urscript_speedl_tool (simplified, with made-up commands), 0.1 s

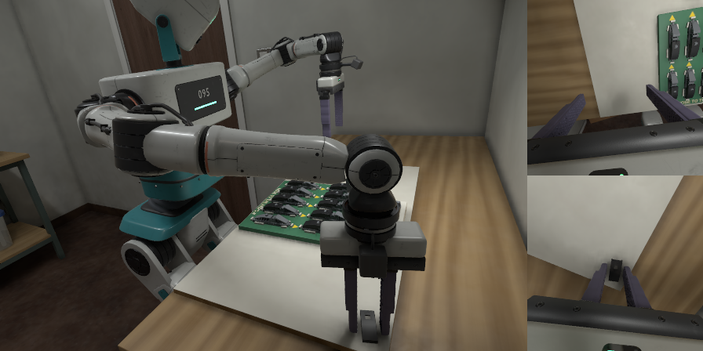R 112 400 351, 0 100 0, 98 0 -20, 34. L 200 262 1003, 0 100 0, -47 0 -88, 128. Base. Camera 426, -5 37 93, 99 12 0

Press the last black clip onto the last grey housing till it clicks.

right: speedl(in_tool([0.000, 0.000, 0.000, 0.00, 0.00, 0.00]), a=5)
right: rq_move(255)
left: speedl(in_tool([0.000, 0.000, 0.000, 0.00, 0.00, 0.00]), a=5)
left: rq_move(0)
set_base([0.000, 0.000, 0.00])
